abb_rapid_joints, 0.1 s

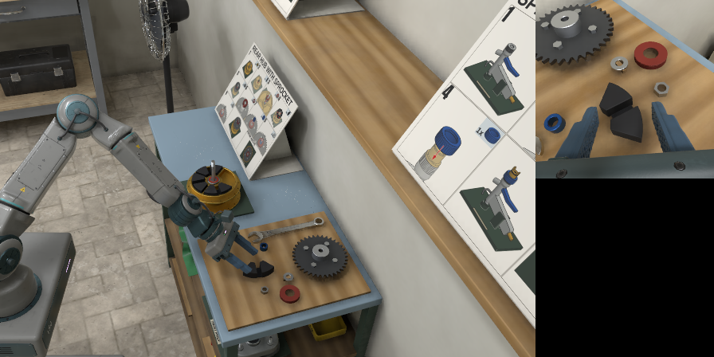R joints -63 57 -61 113 -41 -14 -85, 669 102 890, 75 -21 -63, -27 -96 0, 55. Torso joints 483. Base. Camera 639 -905 2067, 5 75 -66, 100 -3 4
MoveAbsJ [-63.0,56.9,-60.7,113.1,-41.0,-13.9,-84.6], vmax, fine, tool0;
g_MoveTo 55.4;
Set_torso [482.7];
Set_base [0.0,0.0,0.0];

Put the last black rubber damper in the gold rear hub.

MoveAbsJ [-62.8,60.1,-60.6,112.4,-38.8,-15.1,-83.9], vmax, fine, tool0;
